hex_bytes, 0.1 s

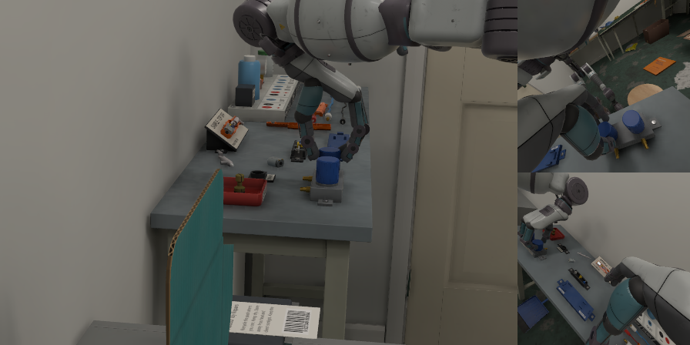R 231 217 1767, 0 100 0, -98 0 -18, 119, tips 21 -14 152, 30 130 154, 6 130 155. L 132 351 1433, 1 100 0, -100 1 -3, 33, tips 26 -30 153, 34 -85 154, 8 -81 154. Base. Camera 418, 1 27 96, 100 -3 0

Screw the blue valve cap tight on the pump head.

8008008008008008000008008008008008008008008008007FD7FA7787FD7FD7AA93C7E68377FC8007D18008007A7802800800800
